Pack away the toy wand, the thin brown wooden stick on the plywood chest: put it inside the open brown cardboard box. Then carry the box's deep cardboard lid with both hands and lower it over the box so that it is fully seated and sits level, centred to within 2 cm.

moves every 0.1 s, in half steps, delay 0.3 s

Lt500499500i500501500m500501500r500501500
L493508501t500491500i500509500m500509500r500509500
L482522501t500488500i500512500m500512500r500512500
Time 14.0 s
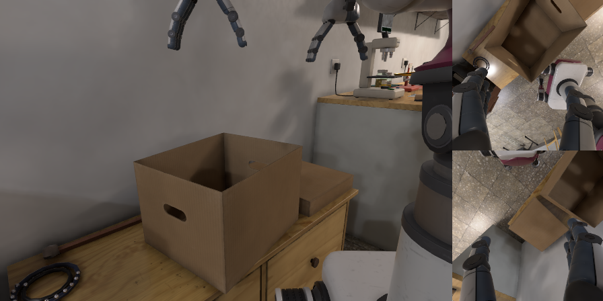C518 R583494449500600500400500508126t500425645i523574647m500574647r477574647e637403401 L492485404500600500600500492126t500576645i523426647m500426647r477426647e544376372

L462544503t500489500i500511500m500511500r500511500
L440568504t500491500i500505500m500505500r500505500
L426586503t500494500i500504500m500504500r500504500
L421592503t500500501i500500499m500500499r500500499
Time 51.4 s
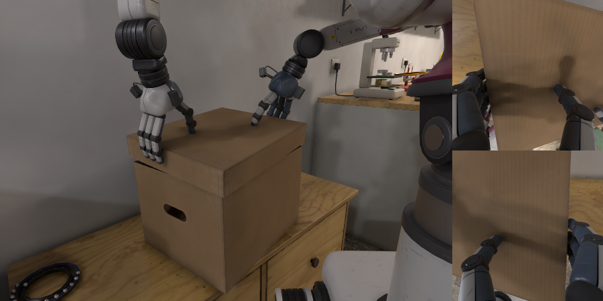C518 R530538441452588508554522581107t500446647i523570645m500570645r477571645e632467419 L470540404514594531563467570108t500555647i523430645m500430645r477430645e470407388

R482506498494496497500 L504512519496500496500
R482504495496496496500 L504510519497500494500
R486506494496496498500t500501500i500488503 L507506516497500497500i500513503
R489508494497496503500t500503500m500487503r500487504 L511502517497500500500t500497501r500512503
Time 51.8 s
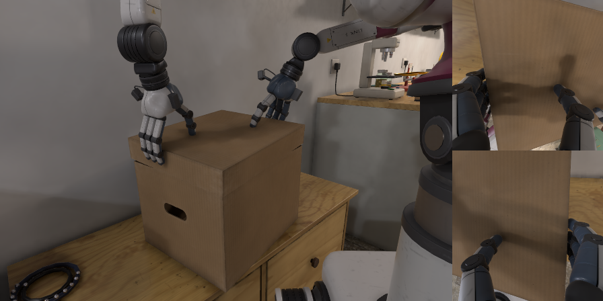C518 R529540444453588507554522581107t500446647i523570645m500570645r477571645e630469419 L469542407515594530563467571108t500555648i523430645m500430645r477430645e472408392

R492512494497496506500t500504500i500487503r500486504 L514500517496500501500t500498501
R492512494497496506500 L514500517497500503500
R490514493494496505500t500504500 L512502516497500503500
R490518493494496505500 L514504515496500504500t500497500
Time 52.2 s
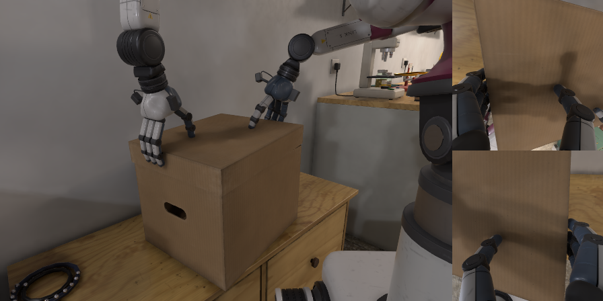C518 R529541446455589504555524580108t500445648i523570645m500570645r477571645e628470418 L469544409517595527562468572108t500555647i523430645m500430645r477430645e472410393

R492524491494496505500 L514504515496500504500
R492530491493496507500 L514506515494502505500
R489528488t500504500i500488503r500487503
Rt500504501i500489503m500488503
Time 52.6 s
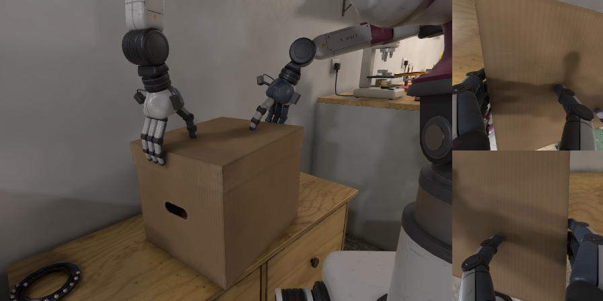C518 R529543447453588502555527579107t500445648i523569645m500570645r477571645e629473418 L469544410515596525563471572108t500556648i523430645m500430645r477430645e473410395

Rt500504501r500488503
Rt500503501i500490503m500489503 L509500513
hold
R486514483499496501500
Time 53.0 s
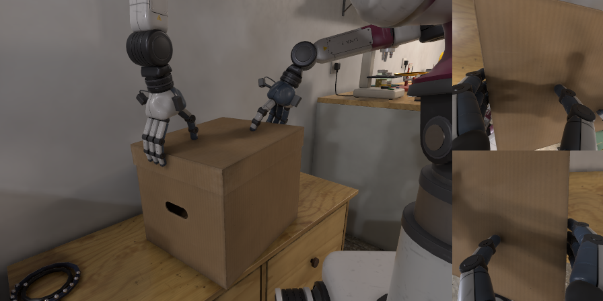C518 R530545448451587501554530579110t500442647i523569645m500570645r477571645e630475417 L470545410513596523563474573109t500556647i523430645m500430645r477430645e474410396

R485504481500496500500 L508496512501500499500t500494501i500515503m500515503r500514503
R482484484503496497500t500506501i500488503m500488503r500487503 L505492509504500496500
R482474481506496495500t500508501i500487503m500486503r500486503 L505490506507500493500
R484476482506496497500t500508501r500485504 L508494506507500493500
R488488487t500508501 L510496510t500497501m500513503
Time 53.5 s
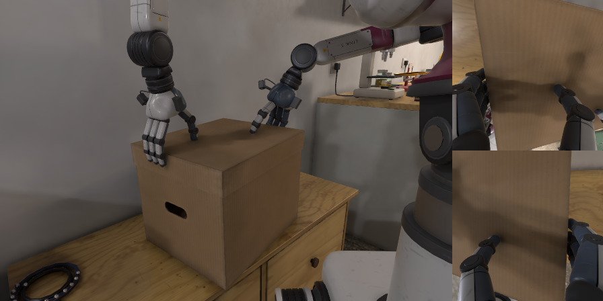C518 R530546447452587501554529579111t500442647i523570645m500570645r477571645e630475417 L470545411513596523564474573107t500555647i523430645m500430645r477430645e475410396

R489496491 L514498515t500498500i500513503r500512503
R489500491t500508501 L514500515t500499500m500512503
R489500491t500509501i500485504m500485504 L514500515i500512503
Rr500484504 Lt500500501m500512503r500512503
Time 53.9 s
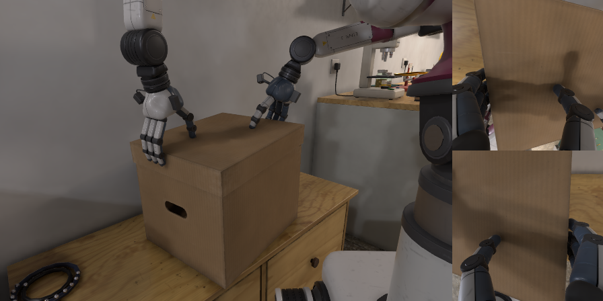C518 R530542447454589504555525579110t500443647i523570645m500571645r477571645e629471418 L469544410516595526563470572107t500555647i523430645m500430645r477430645e472410394

R488500487
Rt500510501m500483504r500483504
Rt500511501i500483504r500482504 Lt500497500i500513503m500513503r500513503
Rt500512501m500482504 Lt500495500i500515503m500515503r500514503
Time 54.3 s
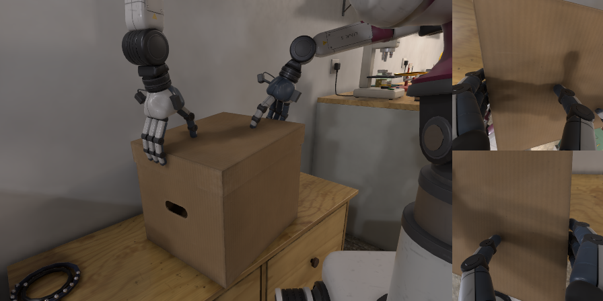C518 R530542448454589504555525579110t500444647i523570645m500571645r477572645e629471418 L470544411516595526563470572108t500555647i523430645m500430645r477430645e473410394

R483500488500496500500 L509498513t500494500r500515503
R482498490499496499500 L507496516499500499500
R482500492 L506498519497500497500
R483504491497496500500 L508504517496498496500t500495500r500514503
R483508491497496497500m500483504 L509506516497498494500t500496500m500514503
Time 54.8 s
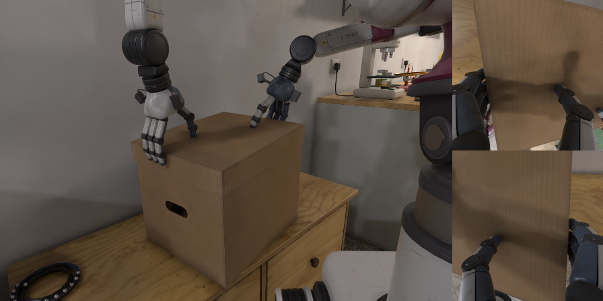C518 R530541448454589503555526579109t500444648i523570645m500571645r477572645e629471418 L470544411516595526563470572108t500555647i523429645m500430645r477430645e473410394

R482508490497496497500 L509506516497500494500t500497500i500514503r500513503
R483508491t500510501 L511504517497500497500t500498501i500513504m500513503
R486508491499496501500 L514502517t500499501r500512503
R489508491 L515500516500498500500
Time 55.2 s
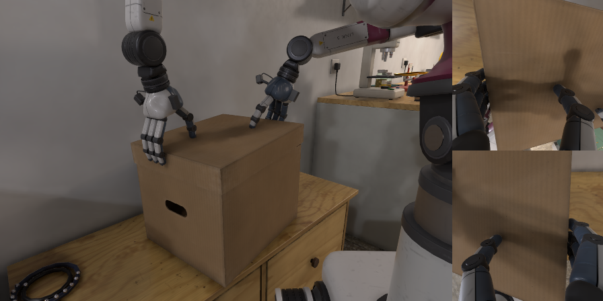C518 R529542449456590501556527578108t500445648i523570645m500571645r477572645e627472417 L469545412518595524562470572107t500555647i523430645m500430645r477430645e474410396

R488508490500494503500r500483504 L515500516499498501500r500513503
R489510491500494503500t500509500i500484503 L515500516t500497500i500515503m500514503r500514503
R490510490499496501500 L515500516497500500500t500495500m500515503r500515503
R490512490497496503500 L516500518497500500500
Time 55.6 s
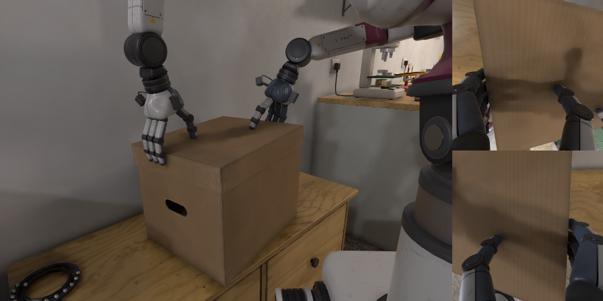C518 R530543450455589500556528578108t500445648i523570645m500571645r477572645e626474417 L469545413517596522562472573108t500555648i523429645m500429645r477429645e475411398

R492514491498494504500t500508501m500484504 L518502516497500503500
R489510491 L517502515
R486504488t500506501i500486504m500485504r500484504 Lt500497500m500514503r500514503
Rt500505500i500486503m500486503r500485503 Lt500498500i500514503r500513503
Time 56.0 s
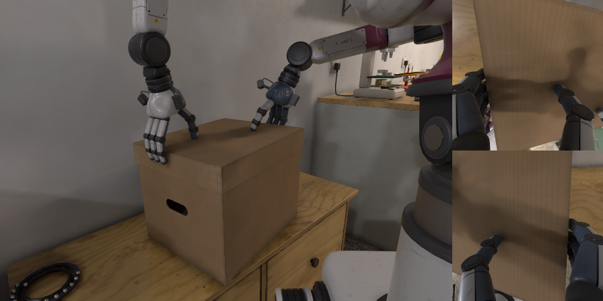C518 R531546451454589497555531577108t500445647i523570645m500571645r477572645e626476417 L470545414516597520563475573107t500554647i523429645m500429645r477429645e477411399

Lm500513503
R485500484501496501500t500506500 Lt500499500i500513503
Lr500512503
Rt500505500i500487503 Lt500500501m500512503
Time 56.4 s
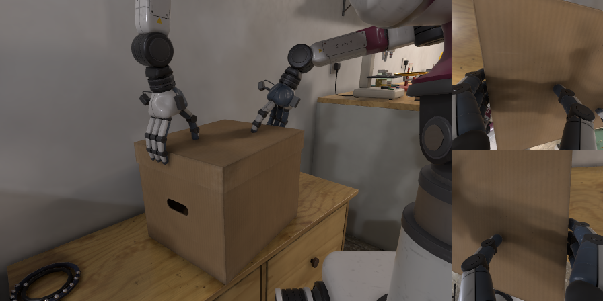C518 R531547452453588497555532577108t500445647i523570645m500571645r477571645e626477416 L470546415514597520563476573107t500555647i523430645m500430645r477430645e477411400

Rt500504500m500486503r500486503 Lt500501500i500512503
Re490516493
Rt500503501i500488503m500487503e490526490
R485504487t500502501 L512504510t500499500i500513503
R485516487500494500500r500487504e486522491 L512516510500498497500m500513503
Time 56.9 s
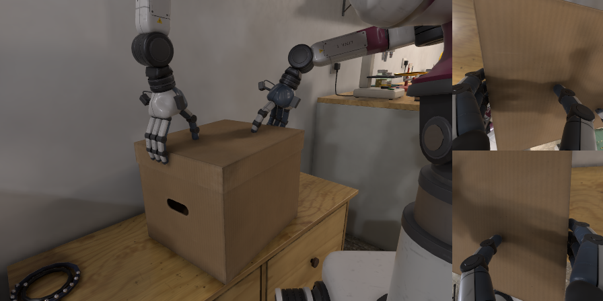C518 R531547451453588497555532577108t500445647i523570645m500571645r477571645e627477416 L470546415514597519564476573108t500555647i523430645m500430645r477429645e478411400

R483526485t500501500 L510528510t500499501
R483534485 L510538510
R483534485t500504500i500487503r500486503e482526487 L511538512502500496500
R483534485t500505501m500486503r500485503e481526485 L511536509
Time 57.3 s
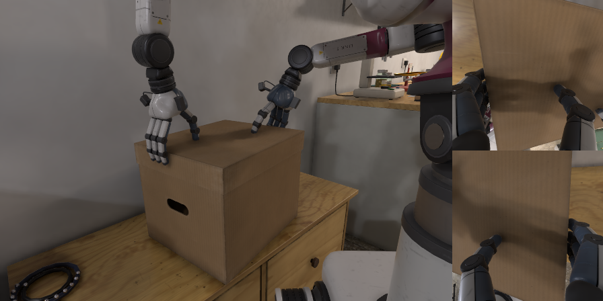C518 R531548452453588497555532577108t500445647i523570645m500571645r477571645e626482415 L471547415515597519563476573108t500555647i523429645m500429645r477429645e477412400

R483528485e482520487 L511530512t500497500r500513503
R483520485500496500500e485518490 L511520512i500514503m500514503
R483510485t500504500e488514493 L511510512t500496500r500514503
Re490510495 L511508512
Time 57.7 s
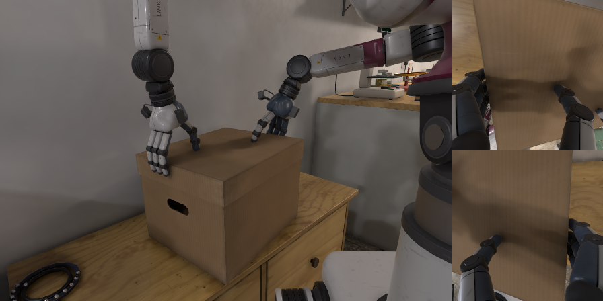C518 R531554452454589497555532577108t500445647i523570645m500571645r477572645e624486413 L470554415516597519563475573108t500555648i523430645m500430645r477429645e471419401

R483506485t500504500m500487503r500486503 Lt500497501r500513503
Rt500503501i500488503 Lt500498501i500513504m500513503r500512503
Rm500488503r500487503 Lt500499501i500512504m500512503
Rt500502501i500489503 L511506512r500511503
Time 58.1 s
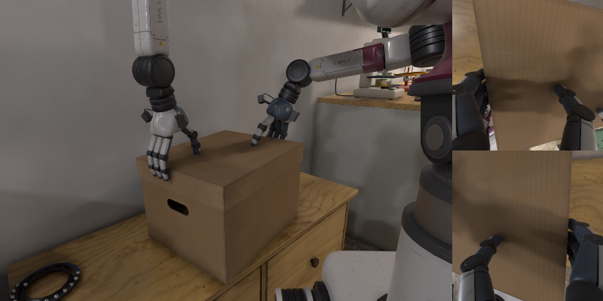C518 R531557452454589497555532577109t500444647i523570645m500570645r477571645e623489412 L470557414516597519563475573109t500556647i523430644m500430645r477430645e470421401

R488504490t500497501i500492503m500491503r500491503 L507506507t500503500i500509503m500508503r500508503
R492502494t500488500i500499503m500498503r500497503 L503504503t500512500i500502503m500502503r500502503
R496498501t500484499i500504501m500501502r500500502 L499500499t500518498i500499502m500499502r500498502
R500490506t500485498i500503501m500503502r500502502 L493492493t500517498i500497502m500497502r500496501
R507476510t500489497i500503500m500503500r500503501 L490476490t500512497i500496500m500496500r500496500
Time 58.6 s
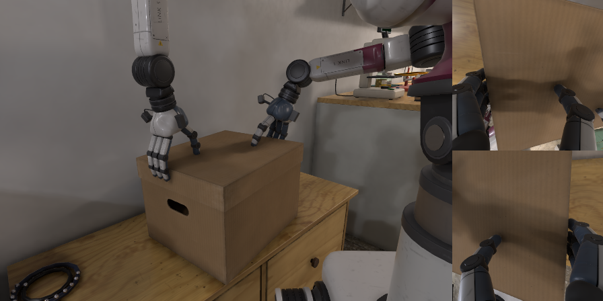C518 R531557452454589497555532577109t500444647i523570645m500570645r477571645e624489412 L470557414516597519563475573109t500556647i523430645m500430645r477430645e470421401

R512460510t500494498m500502500r500502500 L489460488t500505499
R511442509 L493442490i500499500
R507428510 L492428491r500501500
R507420510 L492420491t500499500r500501500
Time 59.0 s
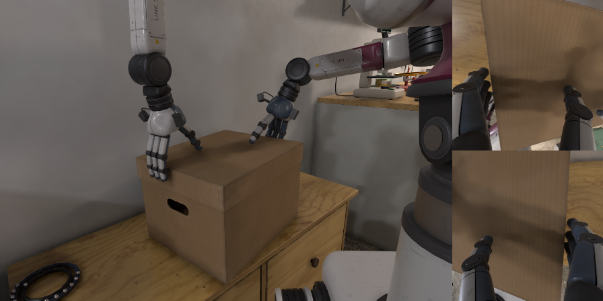C518 R531555453454589496554532578126t500428646i523573646m500574647r477573647e624488413 L469555413516597520563475573126t500574646i523427647m500427647r477426647e471419400

R507418507 L495418491
R505428506 L496430493
R504444504 L496446496
R501470501 L497470497
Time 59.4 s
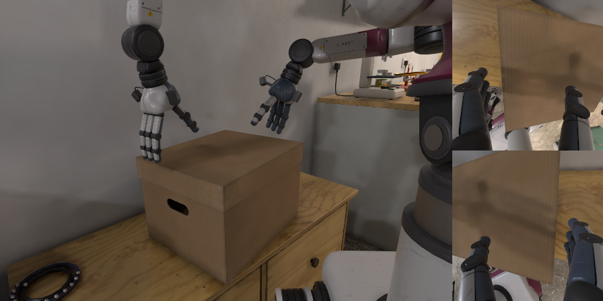C518 R533541455454589496554531578126t500425645i523575646m500574647r477574646e628480416 L467540411516597520563474573126t500576645i523426647m500426647r477426647e480407398

R501490501
hold
hold
hold
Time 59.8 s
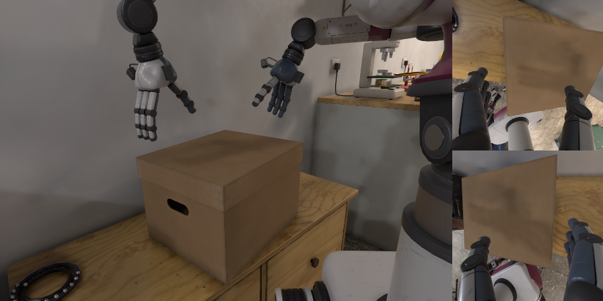C518 R534530456454588496554531578126t500424645i523575646m500574647r477574646e630474418 L467529410516597520563474573126t500575645i523426647m500426647r477426647e489399397

hold
hold
hold
hold
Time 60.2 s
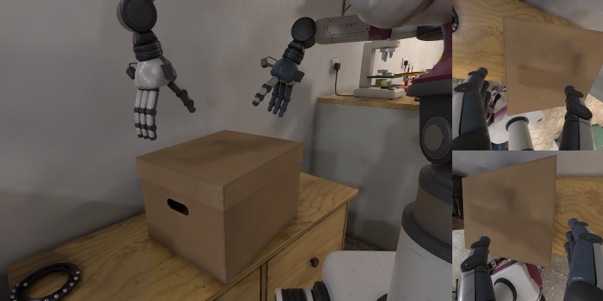C518 R534529456454589496554532578126t500424645i523575646m500574647r477574646e630474418 L467528410516597520563474573126t500575645i523426647m500426647r477426647e489399397

hold
hold
hold
hold
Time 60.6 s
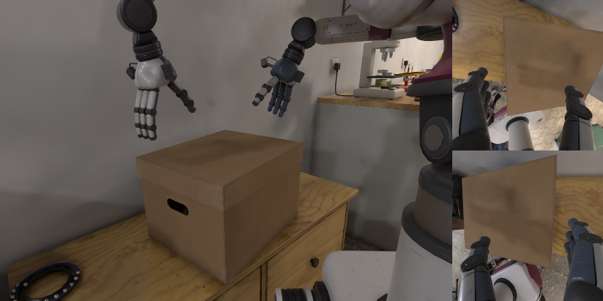C518 R534529456454589496554532578126t500424645i523575646m500574647r477574646e630474418 L467528410516597520563474573126t500575645i523426647m500426647r477426647e489399397

hold
hold
hold
hold
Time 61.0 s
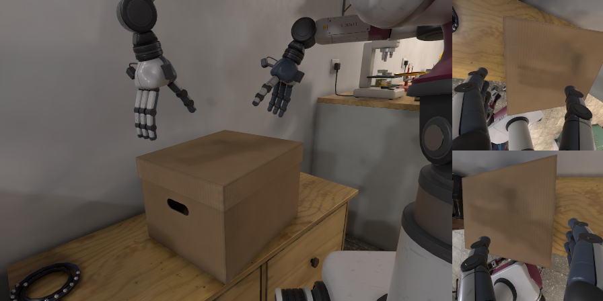C518 R534529456454589496554532578126t500424645i523575646m500574647r477574646e630474418 L467528410516597520563474573126t500575645i523426647m500426647r477426647e489399397

done
